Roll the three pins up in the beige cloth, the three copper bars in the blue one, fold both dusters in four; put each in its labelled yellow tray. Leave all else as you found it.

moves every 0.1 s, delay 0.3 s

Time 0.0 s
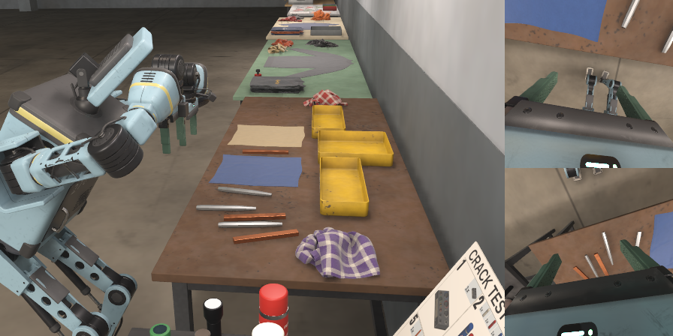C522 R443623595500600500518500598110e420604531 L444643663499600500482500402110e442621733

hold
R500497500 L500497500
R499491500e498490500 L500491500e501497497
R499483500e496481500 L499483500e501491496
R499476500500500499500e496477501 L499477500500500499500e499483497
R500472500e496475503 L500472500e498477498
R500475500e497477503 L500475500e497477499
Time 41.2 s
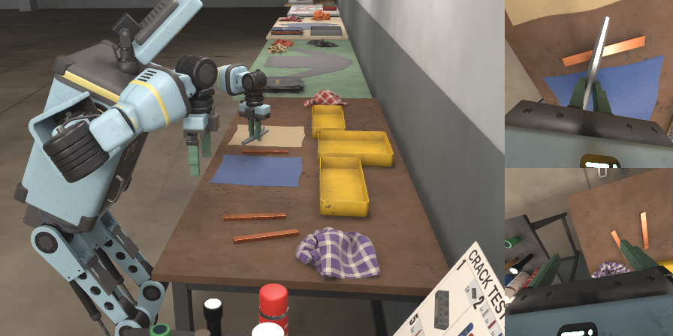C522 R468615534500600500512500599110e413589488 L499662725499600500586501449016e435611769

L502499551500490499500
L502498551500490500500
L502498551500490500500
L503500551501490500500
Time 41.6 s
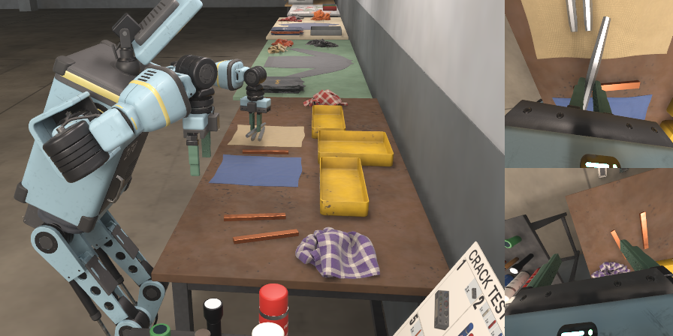C522 R468615534500600500512500599110e413589488 L500662747499600500593500462016e426608772

L503504550501490500500
L504508546500491500500
L504513535500493500500
L504515523501495500500
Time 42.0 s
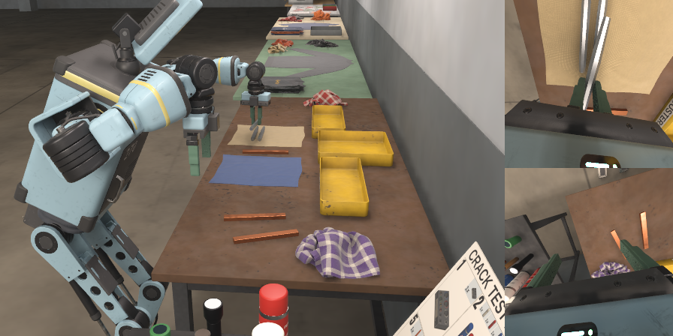C522 R468615534500600500512500599110e413589488 L501662769499600499597500477016e423606773

L502509511
L501502503
hold
hold
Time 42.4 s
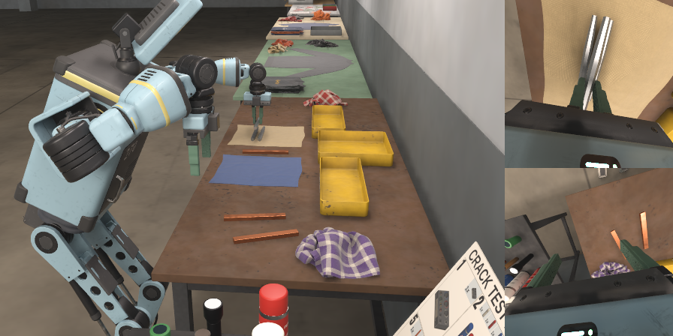C522 R468615534500600500512500599110e413589488 L502668785499600499599501488016e426608772

hold
L500510500500500499500
L500518500
L500514500
hold
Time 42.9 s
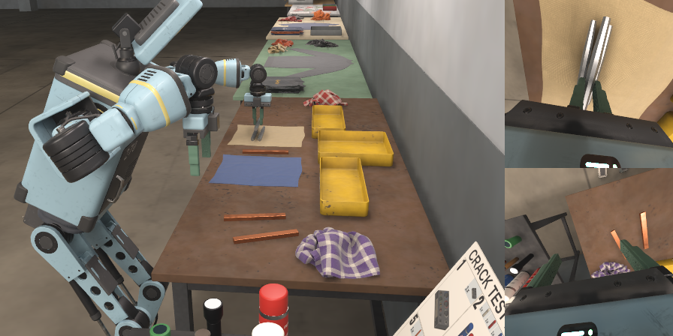C522 R468615534500600500512500599110e414589488 L502668786499600500599501488016e426609772

hold
hold
hold
hold
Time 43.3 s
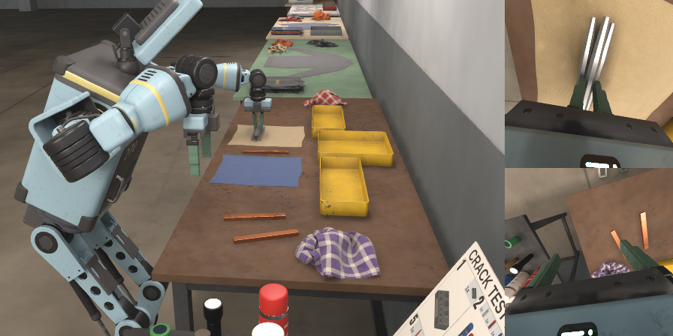C522 R468615534500600500512500599110e414589488 L502674786500600500599500488016e426609772

L500500500
L500501500
L500502500
L500502500
L500502500
L500502500
hold
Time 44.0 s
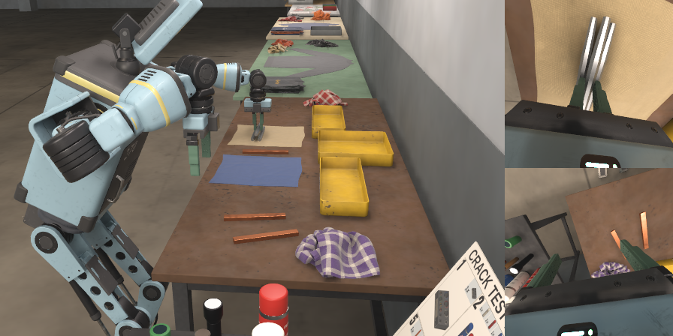C522 R468615534500600500512500599110e414589488 L502674786500600500599500488016e426609772

L500501500
L500502500
L500502500
L500502499
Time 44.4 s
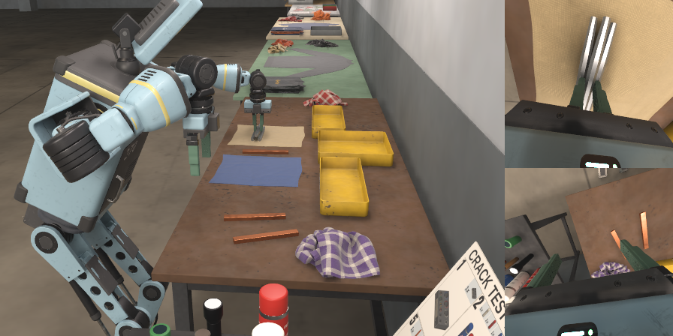C522 R468615534500600500512500599110e414589488 L502675786500600500599500488016e426610772

L500502499
L500502500
L500499500
hold
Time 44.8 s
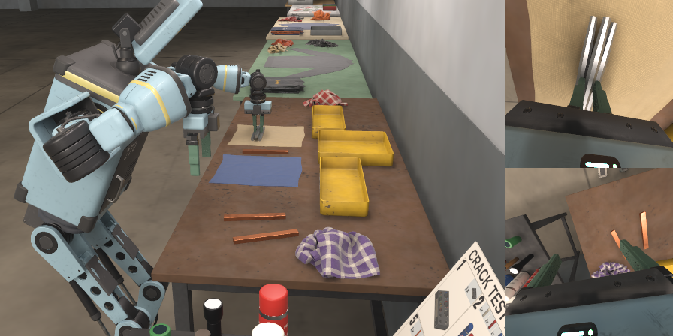C522 R468615534500600500512500599110e414589488 L502677786500600500599500488016e427610772

hold
hold
hold
hold
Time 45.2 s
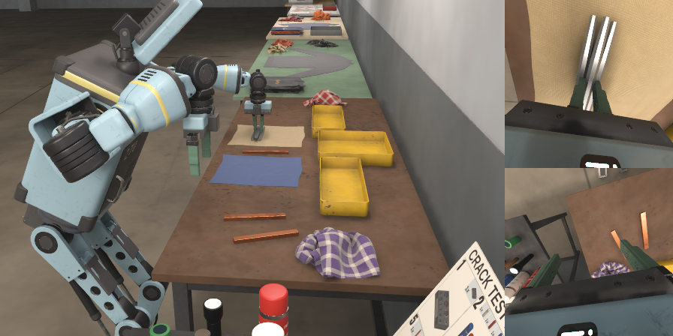C522 R468615534500600500512500599110e414589488 L502677786500600500599500488016e427610772

L500499500500500500515
L500499500500500500507
hold
hold
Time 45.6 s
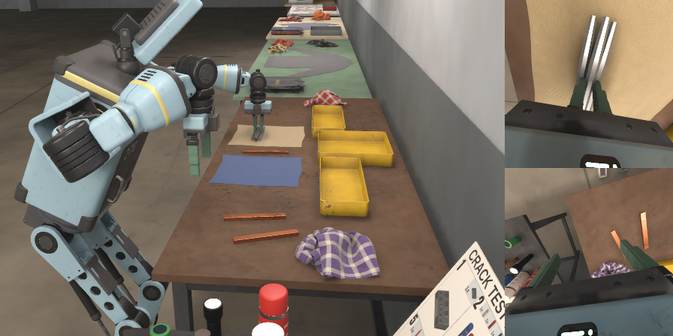C522 R468615534500600500512500599110e414589488 L502677786500600500599500488016e427610772

hold
L500499500
L500493500
L499485500
L499476500
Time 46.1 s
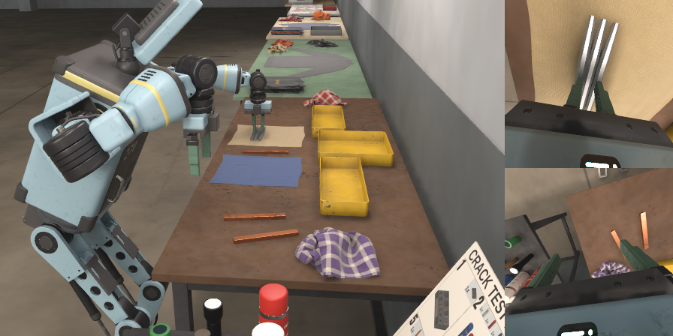C522 R468615534500600500512500599110e414589488 L502676786500600500599500488023e427610772

L500469500500500500512
L500471500
L500476499
L500487500
